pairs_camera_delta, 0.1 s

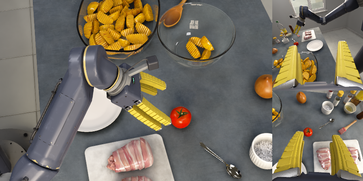R 64 40 1066, 70 39 60, 7 80 -60, 83. L -227 -361 1222, 7 93 -37, -100 8 3, 110. Camera 1076, -1 -56 -83

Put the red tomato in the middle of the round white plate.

R: position x=+27 y=-2 z=+42 rotation rx=+1.1 ry=-6.4 rz=+4.9 grip=-1 | L: position x=+0 y=+0 z=+0 rotation rx=-0.1 ry=+0.0 rz=+0.0
